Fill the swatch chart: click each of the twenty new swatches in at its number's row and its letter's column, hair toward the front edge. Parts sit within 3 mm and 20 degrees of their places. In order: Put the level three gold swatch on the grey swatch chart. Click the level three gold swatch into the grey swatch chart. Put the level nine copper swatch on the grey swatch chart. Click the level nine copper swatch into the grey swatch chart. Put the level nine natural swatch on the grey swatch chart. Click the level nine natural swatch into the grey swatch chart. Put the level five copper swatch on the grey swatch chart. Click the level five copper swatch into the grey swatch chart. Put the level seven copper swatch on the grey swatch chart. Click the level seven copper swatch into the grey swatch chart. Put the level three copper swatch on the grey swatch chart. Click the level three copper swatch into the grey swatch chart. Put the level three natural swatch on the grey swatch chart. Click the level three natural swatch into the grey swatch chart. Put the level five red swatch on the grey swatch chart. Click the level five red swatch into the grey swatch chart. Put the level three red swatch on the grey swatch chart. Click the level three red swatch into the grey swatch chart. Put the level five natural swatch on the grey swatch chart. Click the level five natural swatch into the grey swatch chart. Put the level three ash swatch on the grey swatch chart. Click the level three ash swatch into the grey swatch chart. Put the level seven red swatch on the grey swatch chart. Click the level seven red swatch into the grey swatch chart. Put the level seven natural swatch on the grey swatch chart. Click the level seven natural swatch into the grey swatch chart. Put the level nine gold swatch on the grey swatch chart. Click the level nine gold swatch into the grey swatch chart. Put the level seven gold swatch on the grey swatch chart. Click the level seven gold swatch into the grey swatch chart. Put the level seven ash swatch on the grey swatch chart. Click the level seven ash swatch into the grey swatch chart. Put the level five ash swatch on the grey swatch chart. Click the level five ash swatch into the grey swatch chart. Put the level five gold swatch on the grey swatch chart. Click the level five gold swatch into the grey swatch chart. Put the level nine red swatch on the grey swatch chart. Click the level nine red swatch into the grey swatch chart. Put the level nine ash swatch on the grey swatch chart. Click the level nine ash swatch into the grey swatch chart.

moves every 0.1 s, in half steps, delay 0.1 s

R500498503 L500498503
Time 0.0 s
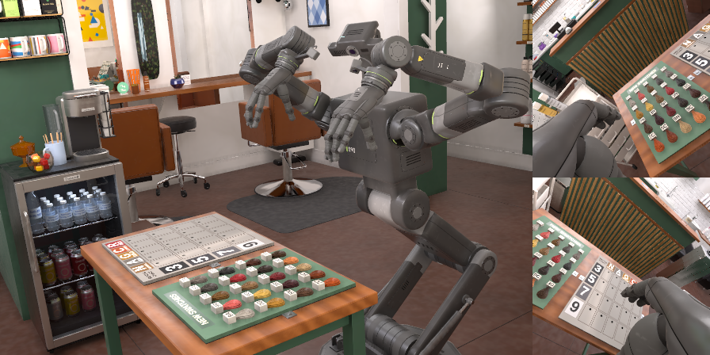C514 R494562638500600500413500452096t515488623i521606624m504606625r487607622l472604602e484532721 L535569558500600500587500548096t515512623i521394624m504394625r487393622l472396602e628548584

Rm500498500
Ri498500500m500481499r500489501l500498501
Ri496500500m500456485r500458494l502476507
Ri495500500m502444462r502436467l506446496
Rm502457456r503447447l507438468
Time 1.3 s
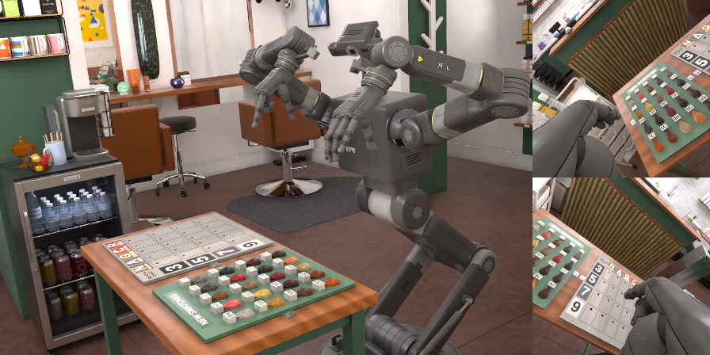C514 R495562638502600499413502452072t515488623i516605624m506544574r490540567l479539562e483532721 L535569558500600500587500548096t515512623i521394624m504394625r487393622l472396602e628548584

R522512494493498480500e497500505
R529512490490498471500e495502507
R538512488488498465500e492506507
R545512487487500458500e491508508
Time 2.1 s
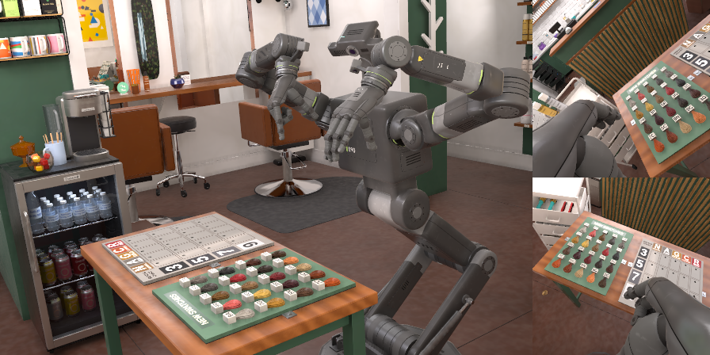C514 R513566631554583482423539450072t515488623i516605624m506544574r490540567l478539560e480535726 L535569558500600500587500548096t515512623i521394624m504394625r487393622l472396602e628548584

R562468483482516422500e483516517
R555454481483520417500e483516517
R545438479486524411500e483516517
R531424478488530404500e482520519
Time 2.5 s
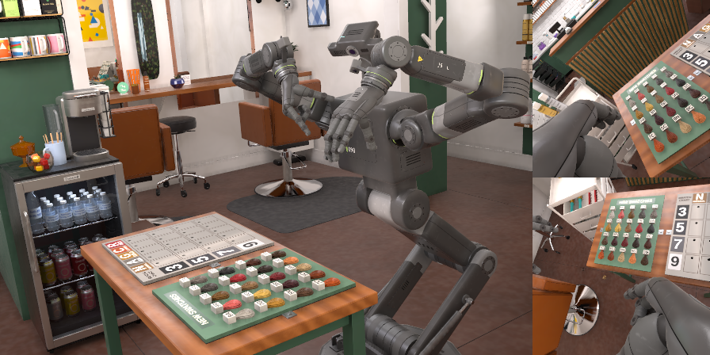C514 R526556626585539465448571452072t515488623i516605624m506544574r490540567l478539560e476538730 L535569558500600500587500548096t515512623i521394624m504394625r487393622l472396602e628548584

R510412478491534399500e482520522
R483404475492538395500e481520524
R453402474496542389500e481522524
R425408475500546385500e481524527
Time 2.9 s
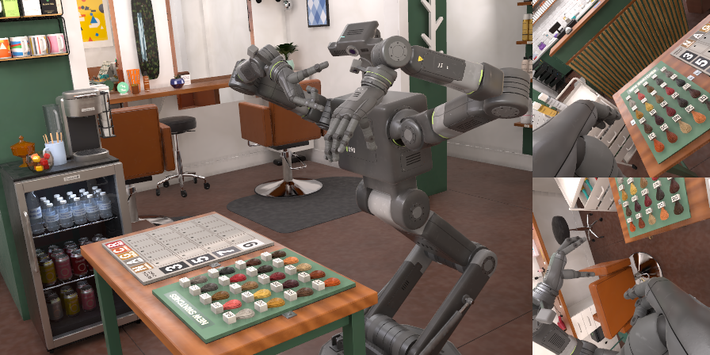C514 R524535620578475442496589456072t515488623i516605624m506544574r490540567l478539560e473542734 L535569558500600500587500548096t515512623i521394624m504394625r487393622l472396602e628548584

R395422478503548383500e483524526
R368440480506550380500e483526529
R345466487510552379500e485522529
R332496496512554377500
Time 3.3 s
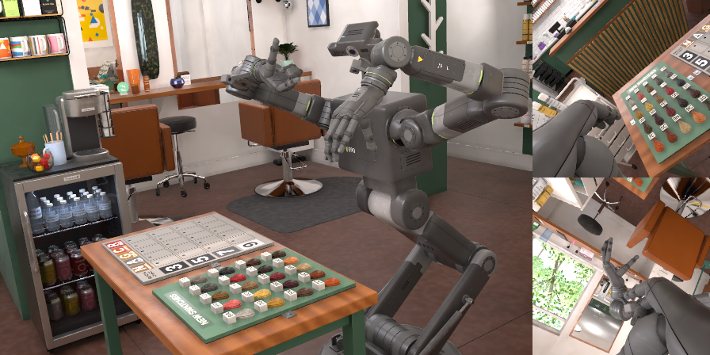C514 R496521614513438423550571451072t515488623i516605624m506544574r490540567l478539560e470546740 L535569558500600500587500548096t515512623i521394624m504394625r487393622l472396602e628548584

R335528504514556383500
R353554512517558389500e495508518
R374574520519558398500
R392592531520558405500
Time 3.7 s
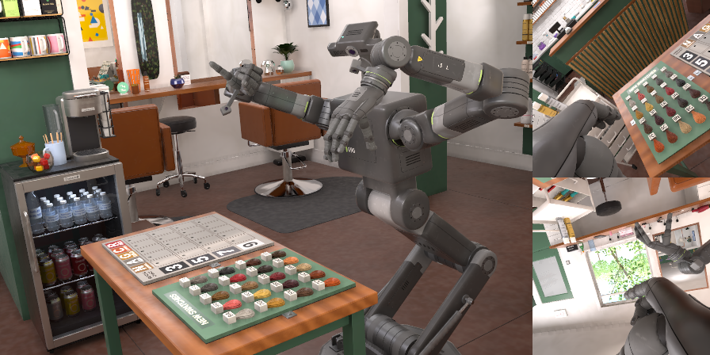C514 R463532616441466427567529432072t515488623i516605624m506544574r490540567l478539560e468548744 L535569558500600500587500548096t515512623i521394624m504394625r487393622l472396602e628548584

R395598547520560411500e495510507
R394596564518560415500e488528508
R399592576521556418500e484542509
R417592581523546424500e482552510
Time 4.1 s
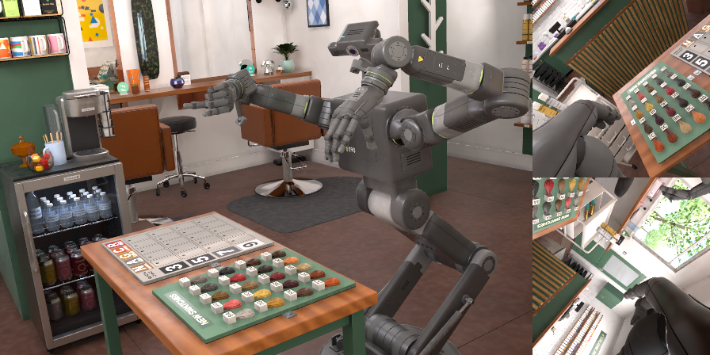C514 R440554628412520457545504411072t515488623i516605624m506544574r490540567l478539560e466553746 L535569558500600500587500548096t515512623i521394624m504394625r487393622l472396602e628548584

R441596584526536424500e483554515
R466598583529526427500e485556510
R491590580529516430500e488552511
R511580576527506434500e491546511
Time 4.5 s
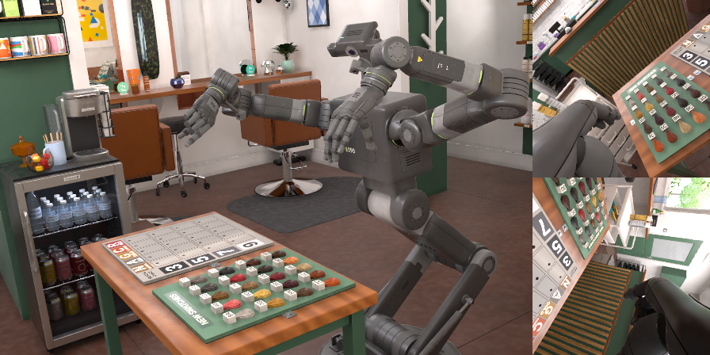C514 R432575645429569482528504404072t515488623i516605624m506544574r490540567l478539560e463565749 L535569558500600500587500548096t515512623i521394624m504394625r487393622l472396602e628548584

R524568572525500438500e493544514
R530554570523496442500e495538510
R536544565520492445500e496536511
R536530559516488451500e498532510
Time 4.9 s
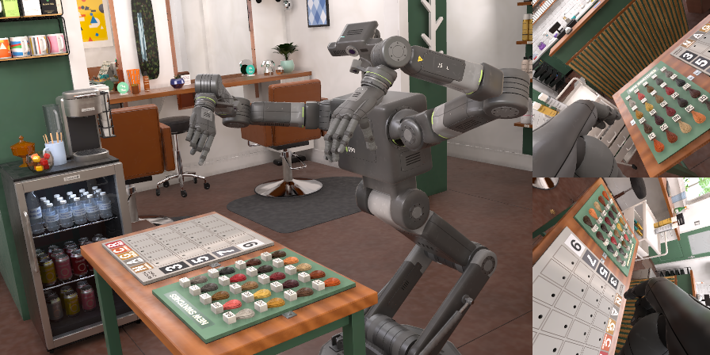C514 R439588659463593494533507406072t515488623i516605624m506544574r490540567l478539560e462573752 L535569558500600500587500548096t515512623i521394624m504394625r487393622l472396602e628548584

R535522555513486457500e498530510
R531512550509486465500e498522507
R527510543508486469500e500522506
R523504535504488475500e500514506
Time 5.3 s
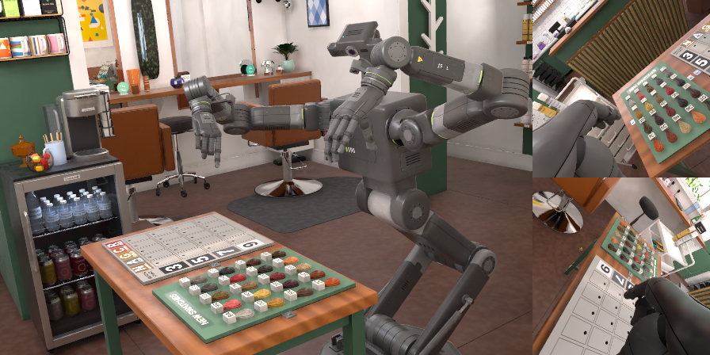C514 R447592669489599498544503410072t515488623i516605624m506544574r490540567l478539560e462578755 L535569558500600500587500548096t515512623i521394624m504394625r487393622l472396602e628548584

R517502528504490480500e500514503
R511500522502494487500
R506498513502496493500
hold
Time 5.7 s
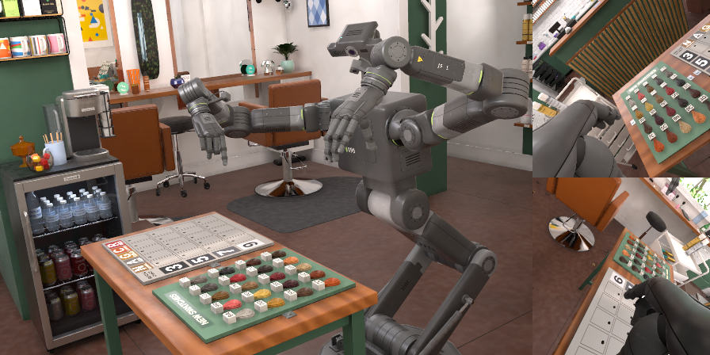C514 R450593673500600500548500412072t515488623i516605624m506544574r490540567l478539560e461580755 L535569558500600500587500548096t515512623i521394624m504394625r487393622l472396602e628549584

hold
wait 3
R501498504
hold
hold
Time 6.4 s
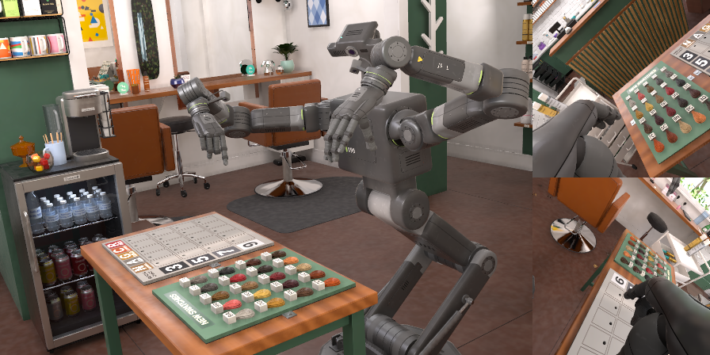C514 R450593673500600500549500413072t515488623i516605624m506544574r490540567l478539560e461580755 L535569558500600500587500548096t515512623i521394624m504394625r487393622l472396602e628548584

R501498504
hold
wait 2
B504504501
B511511502
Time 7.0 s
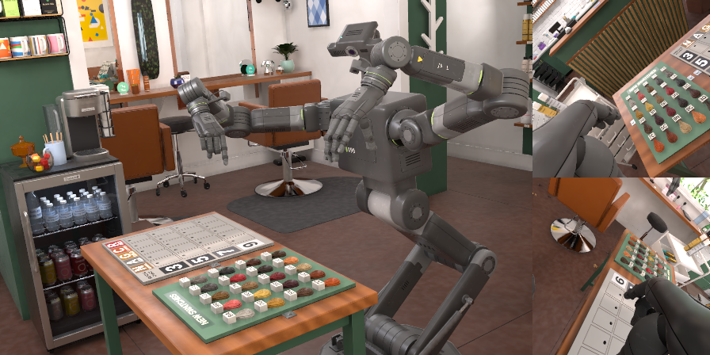C514 R450593674500600500549500413072t515488623i516605624m506544574r490540567l478539560e461580755 L535569558500600500587500549096t515512623i521394624m504394625r487393622l472396602e628549583

B519519502
R498500491 B526526503
B532532504
L499502493 B537537506
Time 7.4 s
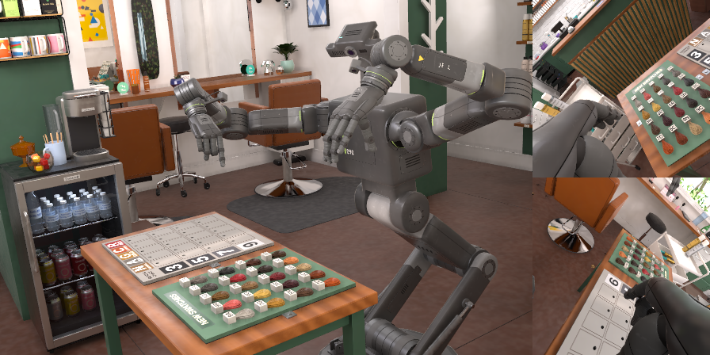C514 R447593661500600500549500413072t515488623i516605624m506544574r490540567l478539560e457580739 L533568547500600500587500549096t515512623i521394624m504394625r487393622l472396602e625549570

B542542506
B544545506
B546547506
B547548507
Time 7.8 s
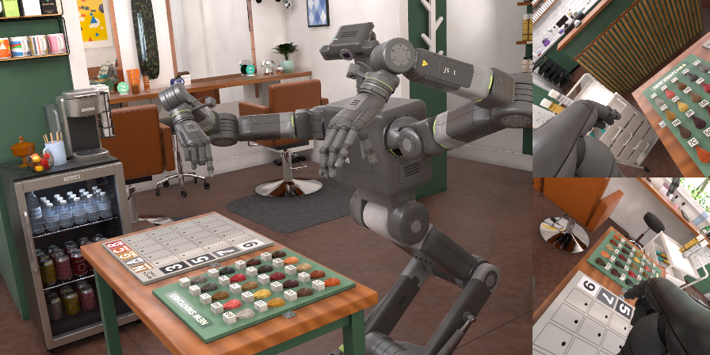C514 R440593633500600500551500414072t515488623i516605624m506544574r490540567l478539560e449580711 L529569520500600500586500551096t515512623i521394624m504394625r487393622l472396602e621548545

B547548507
B544545506
B542542506
B537537505
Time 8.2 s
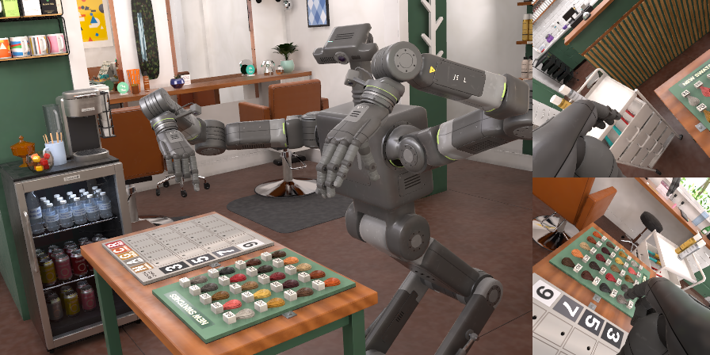C514 R434593602500600501553501415072t515488623i516605624m506544574r490540567l478539560e442580682 L525569491500600501585500552096t515512623i521394624m504394625r487393622l472396602e617549518

B532532505
B526525504
B519518503
B510511501
